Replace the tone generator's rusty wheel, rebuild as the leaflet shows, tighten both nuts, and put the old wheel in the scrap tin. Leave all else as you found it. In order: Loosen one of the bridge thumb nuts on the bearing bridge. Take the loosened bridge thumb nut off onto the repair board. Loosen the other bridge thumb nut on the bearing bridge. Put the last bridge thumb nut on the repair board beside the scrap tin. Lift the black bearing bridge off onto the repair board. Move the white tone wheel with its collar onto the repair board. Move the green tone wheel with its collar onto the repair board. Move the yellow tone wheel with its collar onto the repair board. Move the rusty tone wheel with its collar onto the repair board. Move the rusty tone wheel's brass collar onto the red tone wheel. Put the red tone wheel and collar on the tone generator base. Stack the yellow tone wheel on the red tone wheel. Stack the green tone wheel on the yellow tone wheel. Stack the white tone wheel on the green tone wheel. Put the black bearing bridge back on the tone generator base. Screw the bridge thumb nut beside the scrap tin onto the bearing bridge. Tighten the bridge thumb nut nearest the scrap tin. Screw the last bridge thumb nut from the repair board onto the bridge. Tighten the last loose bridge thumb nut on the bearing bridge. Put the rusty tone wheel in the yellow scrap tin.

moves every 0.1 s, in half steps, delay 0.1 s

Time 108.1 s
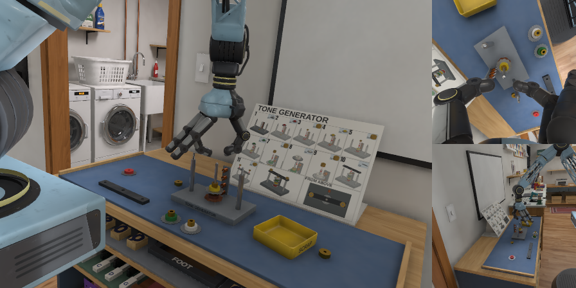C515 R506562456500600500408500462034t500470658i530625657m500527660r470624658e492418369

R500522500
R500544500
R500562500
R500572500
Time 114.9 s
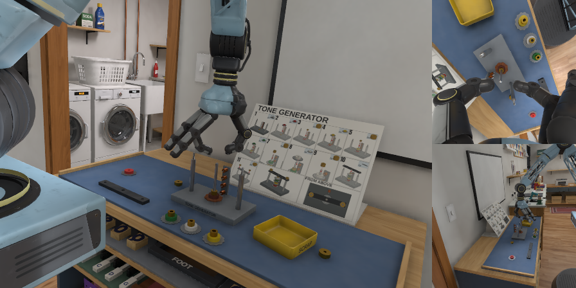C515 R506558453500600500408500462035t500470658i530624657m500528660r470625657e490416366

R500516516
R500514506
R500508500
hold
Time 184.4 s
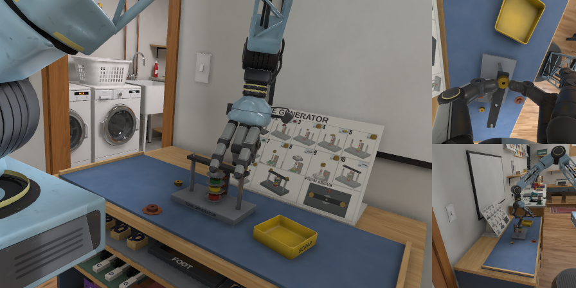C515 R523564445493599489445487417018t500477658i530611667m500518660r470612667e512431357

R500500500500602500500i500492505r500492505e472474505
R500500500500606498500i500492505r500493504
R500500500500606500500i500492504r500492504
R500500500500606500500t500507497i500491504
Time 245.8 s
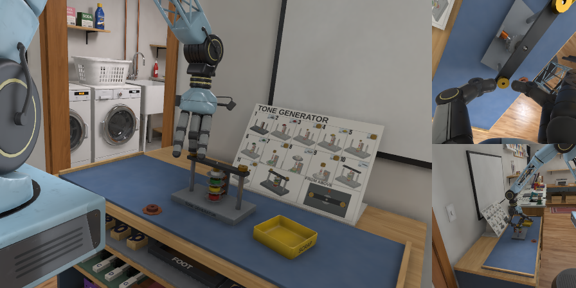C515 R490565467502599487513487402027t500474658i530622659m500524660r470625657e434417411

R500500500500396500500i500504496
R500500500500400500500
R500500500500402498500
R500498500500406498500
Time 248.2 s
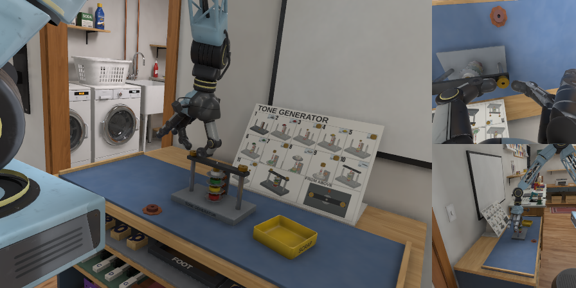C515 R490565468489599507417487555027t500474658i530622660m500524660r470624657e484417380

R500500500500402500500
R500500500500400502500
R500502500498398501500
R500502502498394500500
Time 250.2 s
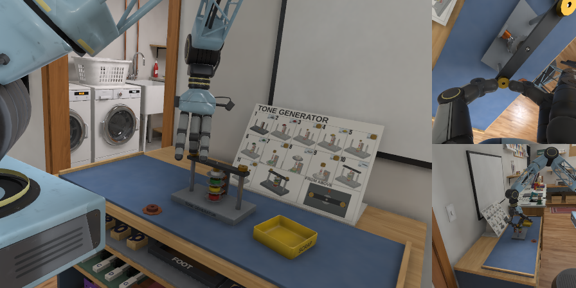C515 R490565467499599487491487401018t500477658i530618663m500519660r470620661e507433380

R502500500500594500500
R500500498500604500500t500505498i500502498m500492497r500498502
R500500498502608500500i500503498m500491496r500498502
R500500498502606500500
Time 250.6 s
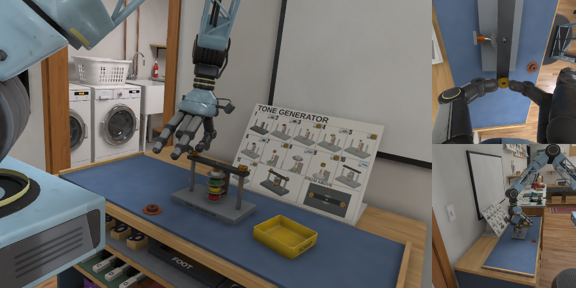C515 R490565468491599491428487432018t500477658i530616665m500519660r470617663e500427380

R500500498500604500500t500506497i500503498m500489495r500497502
R500500498500602500500
R500500498500600500500t500508496i500499501m500488494r500498501
R500500498500600500500
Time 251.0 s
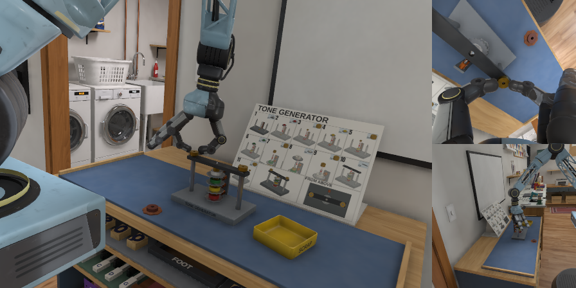C515 R490565468487599500401487505018t500477658i530618663m500518660r470614666e490420380

R500500498500598500500t500509496m500486493r500499501
R500500498500594500500
R500500498500592500500t500509495i500499500m500485492r500498502
R500500498500590500500
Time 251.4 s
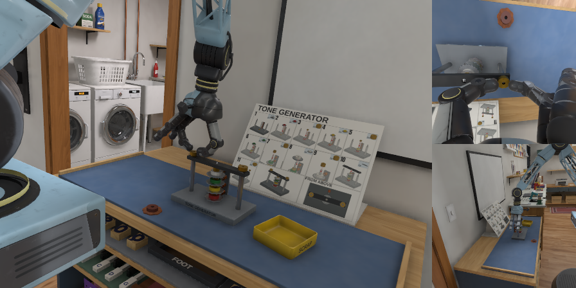C515 R490565468490599509430487571017t500478658i530618663m500519661r470613666e478414381

R500500500500586498500t500510495i500499501m500483491r500498501
R500500500500582498500i500494504m500482490r500499500
R500498500500578500500t500511494i500494504r500499500
R500498500500578500500i500497502m500481489r500498501
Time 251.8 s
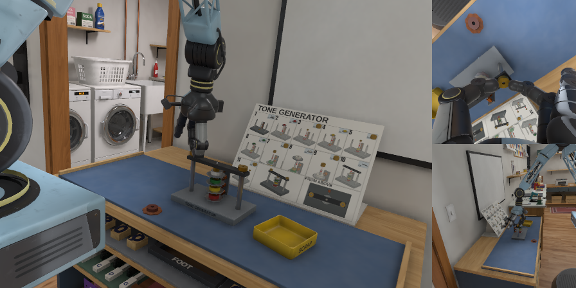C515 R490565468498599513488487598017t500478658i530613666m500519661r470610668e467411385

R500498500500578498500t500512494i500497502m500480489
R500498500502578499500
R500498500502578500500t500513493i500496502m500479488r500498502
R500500500500576500500i500497502m500478486r500498502
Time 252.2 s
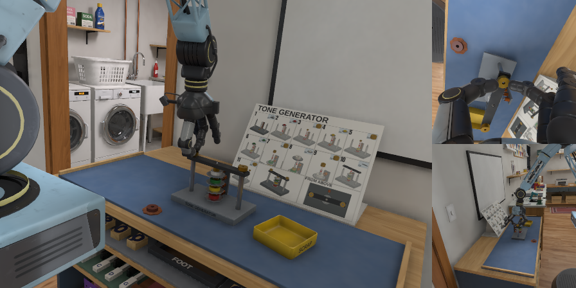C515 R490565468506599512546487588017t500478659i530609669m500518661r470609669e456409389

R502500500500576500500
R502498500500576500500t500515492i500498501m500477486
R502498500500578500500
R501500502500580498500t500516491i500498501m500476484
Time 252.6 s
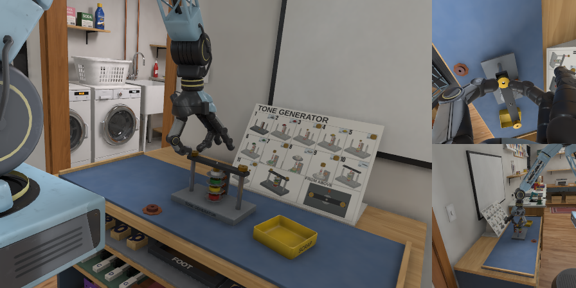C515 R490565468511599506587488547017t500477659i530606671m500518661r470607670e448410395

R501500502500582498500
R502500500500586500500t500517490i500498501m500475483
R502500500500588500500
R502500500500584498500i500498501m500474482r500499500
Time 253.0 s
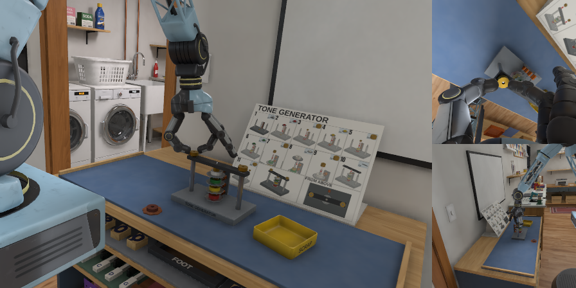C515 R490565467512599498598488485017t500477659i530604672m500518661r470607670e441412401

R502500500500578498500t500518489i500498501m500473481
R502500500500564500500i500498501r500498501
R504498501500546500500t500519489i500498501m500472480r500495502
R504498501500538500500
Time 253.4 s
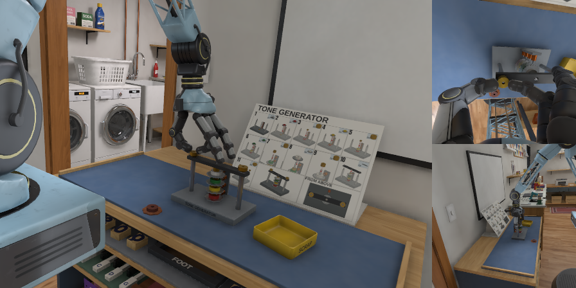C515 R490565467510599492576488437017t500477659i530602672m500518661r470605671e437414406

R502498500500536500500t500520488i500498501m500471479r500495502
R504498501498536500500t500520487i500497501m500470478e498506510
R502498500498536500500
R504498501500538500500t500521487i500498501m500469477r500498501
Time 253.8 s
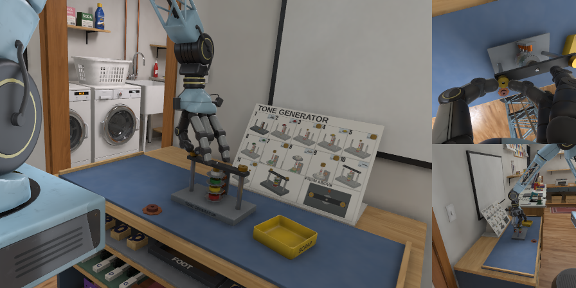C515 R490565467507599489556487418017t500478659i530599674m500518661r470600673e436416408

R504498501500538500500
R504498501500536500500t500521486i500498501m500468475r500498502
R504498501500536500500
R504498501500538500500t500522485i500498501m500466474r500497501
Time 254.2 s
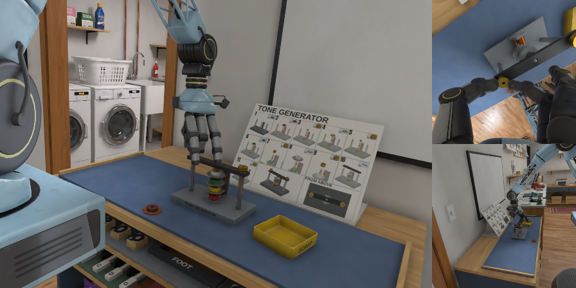C515 R490565467504599488531487406017t500478659i530598675m500518661r470598675e434417410

R502498500500538500500
R502498500500538500500i500498501r500498501
R502498500498538500500
R504498501498530500500
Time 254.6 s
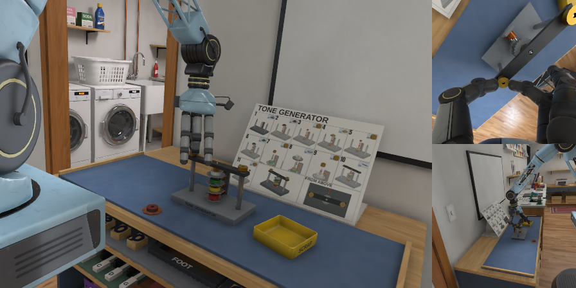C515 R490565467500599487504487401017t500478659i530596675m500518661r470595676e433419412

R504498499500518500500
R502498499500514500500
R500500500500496500500
hold
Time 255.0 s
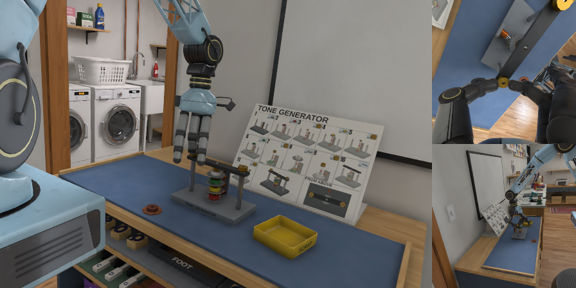C515 R490565467499599487492487401017t500478659i530595676m500518662r470595676e432419413

hold
hold
hold
R500500498500498500500t500512494m500481489
R500500498500496500500t500501500m500499500
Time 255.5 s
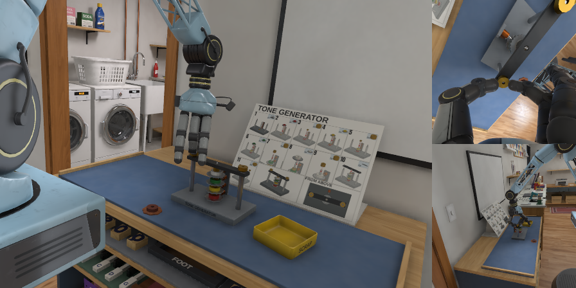C515 R490565467500599487495487401017t500478659i530595676m500518661r470595676e432419413

Rt500499500m500501500
hold
R500500500t500499500m500502500
Rt500498500m500502500
Rt500494500i500502499m500505500r500502499
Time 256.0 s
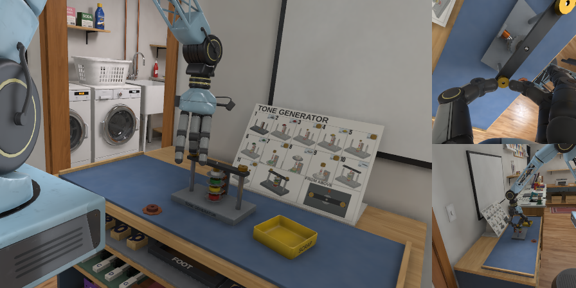C515 R490565467500599487497487401020t500476659i530595676m500520662r470595676e432419413

Rt500494499i500514493m500506499r500515492
Rt500497499i500520489r500520488
Rt500502499i500516490m500500499r500520487
R500490500t500500499i500515489m500502499r500515489
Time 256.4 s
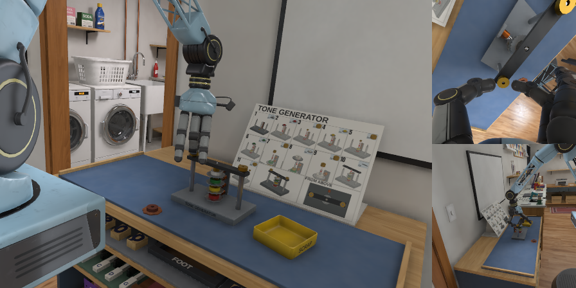C515 R490565467500599487497487401029t500472658i530613666m500525661r470613666e433419413

R499480498504500501500t500498500i500511492m500503500r500510492
R492476490i500508494m500503500r500506495
R483478477504500499500
R471490468504500499500i500501499
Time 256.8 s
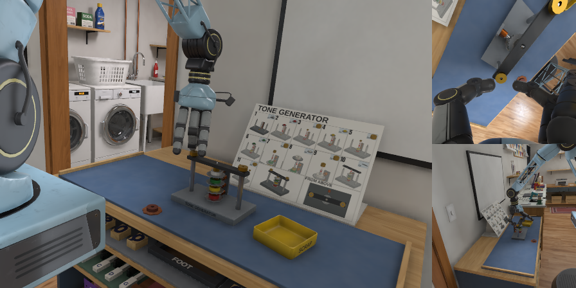C515 R488561465500599490497490401033t500471658i530624657m500527660r470624658e431415407

R462506455504500501500r500501499
R450522442504500501500
R438530433506500500500i500502498
R435544428i500503497
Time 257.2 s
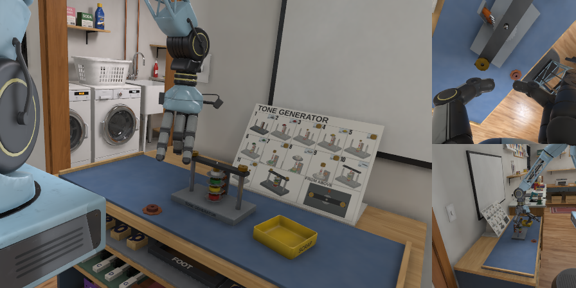C515 R477565453500600494497494400034t500470658i530622659m500527660r470624657e429409397

R442560434504500501500
R458572453504500501500
R473574468504500501500
R486564482504500501500i500504496
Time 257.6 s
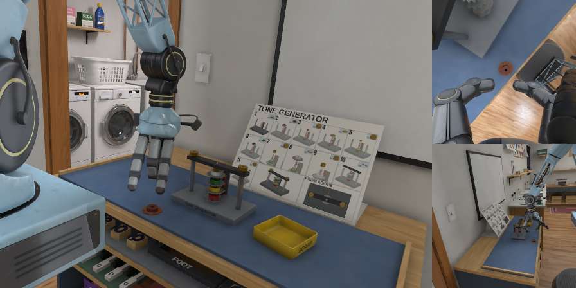C515 R468579442500600497497497400034t500470658i530622659m500527660r470625657e429411399

R494548492504500499500
R497530497504500499500
R499516498
R500506500
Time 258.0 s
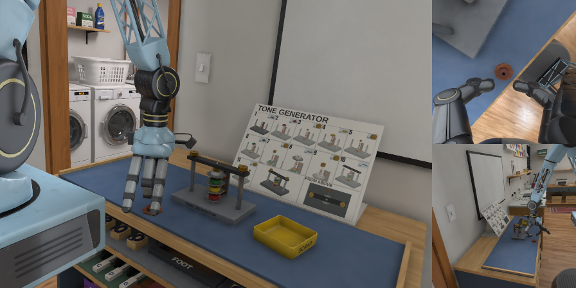C515 R467587441500600499497499400034t500470658i530622659m500527660r470625657e432413404

hold
R500500500
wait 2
R500506498
R502514499
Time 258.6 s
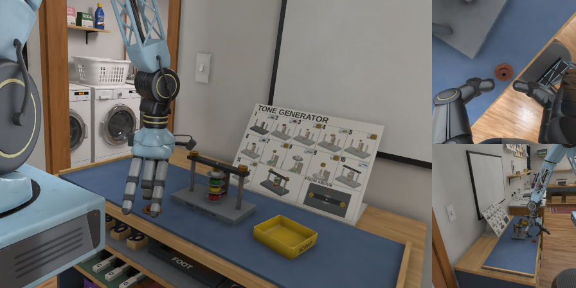C515 R467587441500600500497500400034t500470658i530622659m500527660r470625657e433414405

R502524499
R502532500
R500532498
R500528500t500501500i500503498m500499500
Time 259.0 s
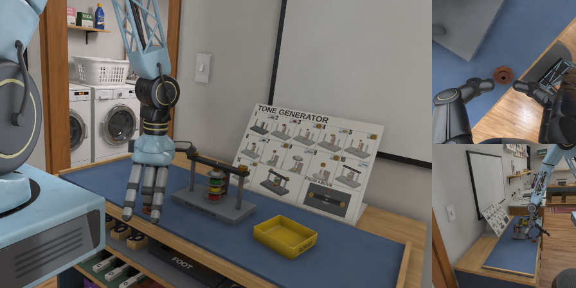C515 R467593441500600499497499400034t500470658i530622659m500527660r470625657e436417410

R500518500t500505500m500495500
R500510500t500508500m500492500
R500504498t500511500
R500500498501502502500m500495500
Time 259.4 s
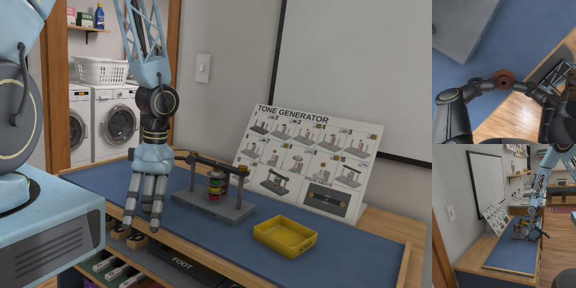C515 R467597441500600499497499400023t500475658i530624657m500522660r470625657e438419412

Rt500498499m500498499
R500502498500502500500t500499497i500497503m500494497r500497503
R500502500t500500497i500493506m500492496r500493506
Ri500493506m500495498r500493506
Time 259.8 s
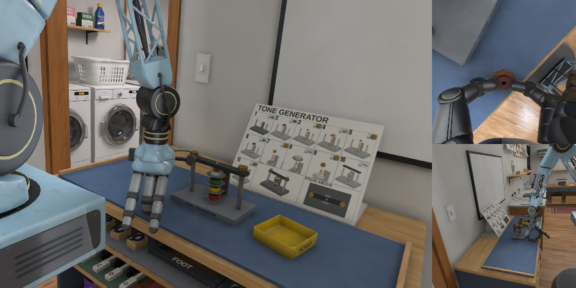C515 R467597441500600500495500400022t500475658i530623658m500520660r470623658e439419412

Rt500504498i500492506m500494498r500492506
Rt500505498i500492506m500494498r500492506
R500492500t500506498i500492506m500493498r500492506
R500480500t500506497i500492505m500492497r500492505
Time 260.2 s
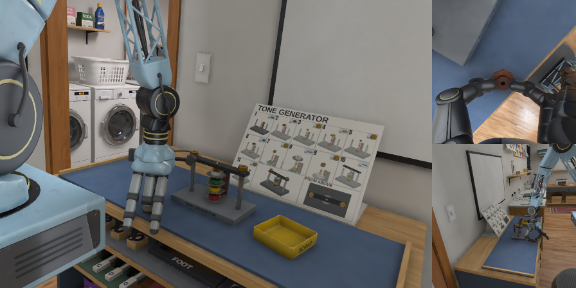C515 R467597441500600500495500400022t500474658i530613666m500520660r470613666e439419412

R502458499t500506497i500492505m500490496r500492505
R507438496t500506497i500492504r500492504
R520422493i500492504r500492504
R540414489i500493504r500493504
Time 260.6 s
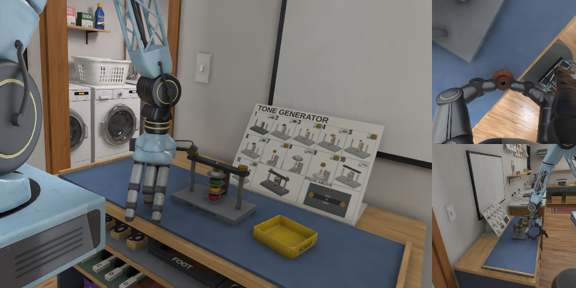C515 R468586440500600500495500400022t500475658i530603672m500520661r470603672e433412401

R562422484i500493503r500493503
R578438478
R591456475498498500500
R599470473
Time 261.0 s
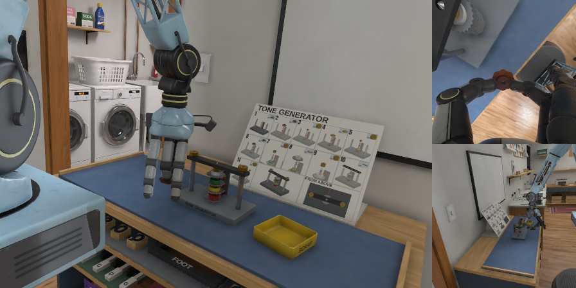C515 R483570437500600500496500400022t500475658i530595676m500520661r470595676e435406390

R601480474
R599484473
R599484473e545506501
R600482471
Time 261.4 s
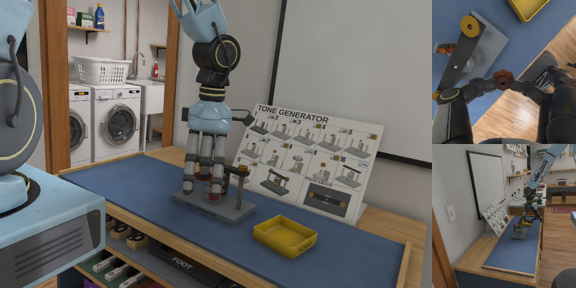C515 R504566431499600500497500400022t500475658i530595676m500520661r470595676e445408390

R600482469500498500500
R600484471
R599488473
R597494473
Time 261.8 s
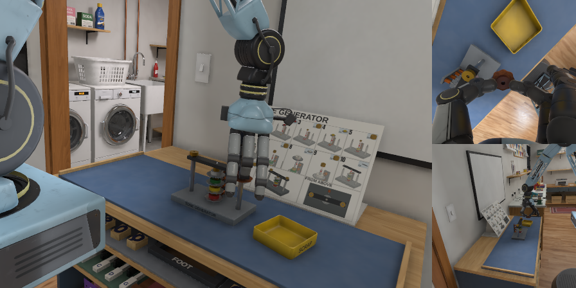C515 R526562425499600500498500400022t500475658i530595676m500520661r470595676e455410392

R591516475
R582540477
R560558482499500498500
R536566488
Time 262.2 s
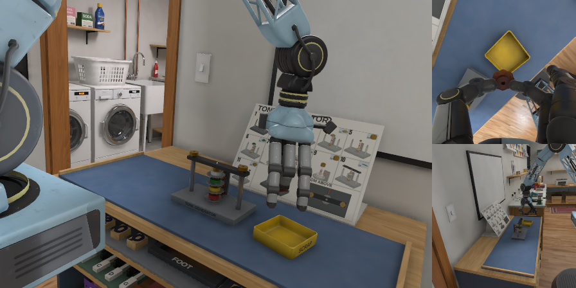C515 R546568419499600500497500400022t500475658i530595676m500520661r470595676e469418398

R516558496
R506544500
R500528500
R498516500
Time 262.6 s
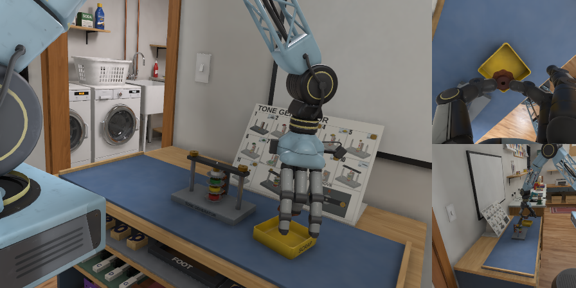C515 R549579419499600499498499400022t500475658i530595676m500520661r470595676e475423402

R500506500
hold
hold
R500508498
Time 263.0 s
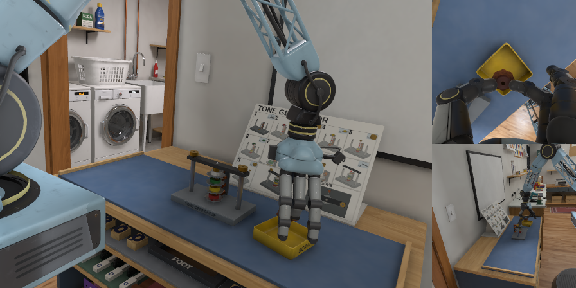C515 R549581418500600499498499400022t500475658i530595676m500520661r470595676e476424403

R501522496
R499540496
R499552496
R500548498
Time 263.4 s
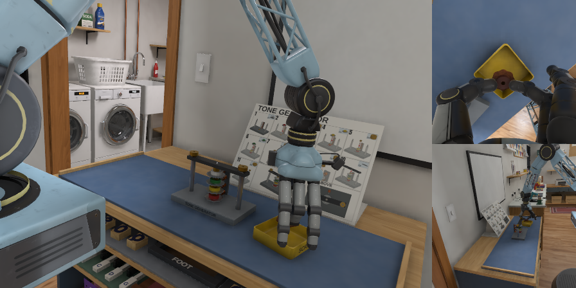C515 R549587418499600499498499400022t500475658i530595676m500520661r470595676e480428405

R500536498502500499500
R498522500
R498512500
R500506500
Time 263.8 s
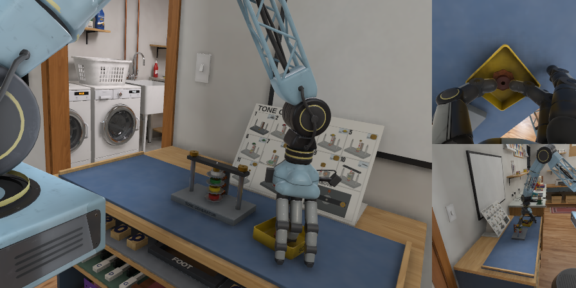C515 R549594418500600500498500400022t500475658i530595676m500520661r470595676e484430406

R500502500
hold
hold
Rt500503499m500495498
Rt500501500m500499500
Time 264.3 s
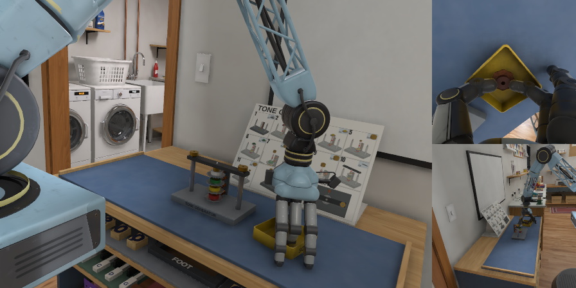C515 R549595418500600500498500400022t500475658i530595676m500520661r470595676e484430406

Rt500499500m500501500
hold
Rt500498500m500502500
Rt500497500i500514493m500505500r500514493
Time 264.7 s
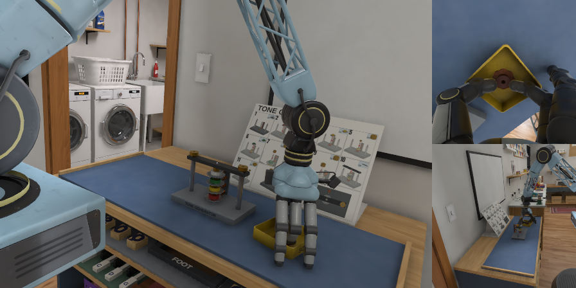C515 R549595418500600500498500400023t500474658i530595676m500521661r470595676e484430406

Rt500499500i500520489m500504499r500520489
hold
Ri500515490r500515490
Ri500511491r500511491
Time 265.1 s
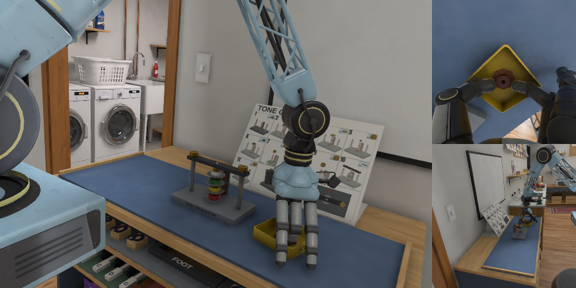C515 R549595418500600500498500400028t500473658i530614666m500525660r470614666e484430406

R500494500i500508493r500508493
R500484500i500504496r500504496
R500466500i500503497r500503497
R500442500
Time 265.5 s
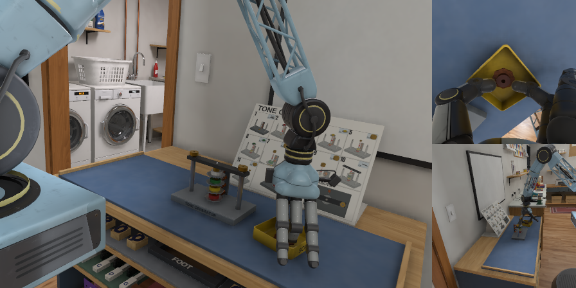C515 R549592418500600500498500400029t500473658i530620661m500525660r470620661e482428405

R499420498t500497500m500503500
R495406495t500493500i500503497m500507500r500503497
R489400485t500490501i500503497m500510501r500503497
R482402473t500489506i500503497m500511506r500503497
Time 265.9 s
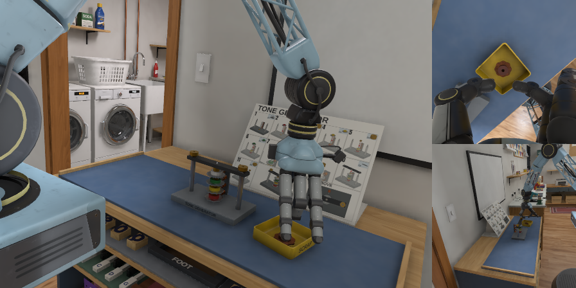C515 R548574417501600501498501400037t500469658i530617663m500529660r470617663e470418397

R474412463t500488511m500511511
R473428460t500489514i500505496m500509514r500505496
R476446463i500506495m500507510r500506495
R480460472i500505496r500505496
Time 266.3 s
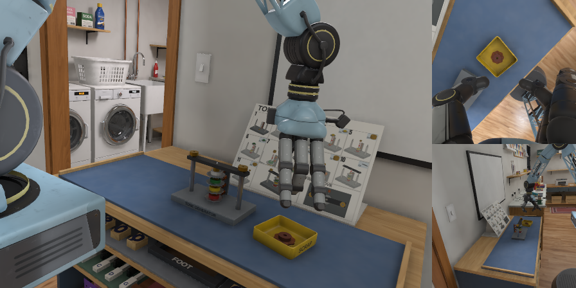C515 R543557409501600501498501400066t500455671i530617664m500544674r470617664e459409385

R486474480i500505496r500505496
R493486488i500505496r500505496
R499494496i500505496r500505496
R500498500t500500499
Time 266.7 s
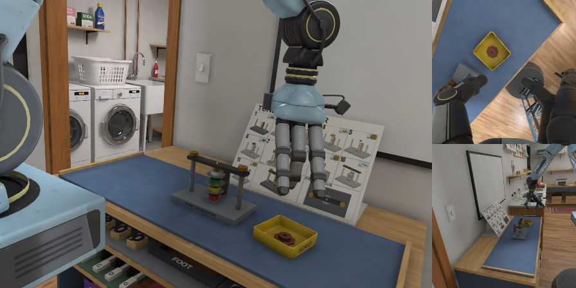C515 R541551405500600501498501400070t500452675i530622659m500546677r470622659e456406381

hold
hold
Ri500502498r500502498
hold
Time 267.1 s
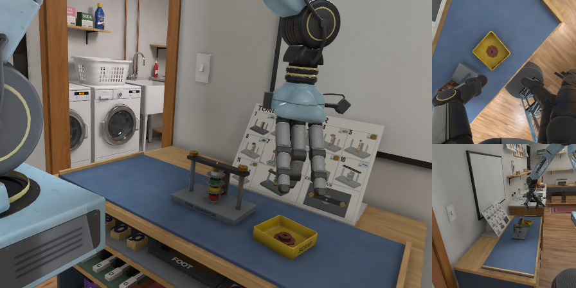C515 R541551405500600500498500400070t500452674i530623659m500546677r470623659e456406381

Rt500500501
hold
Ri500503497r500503497
hold
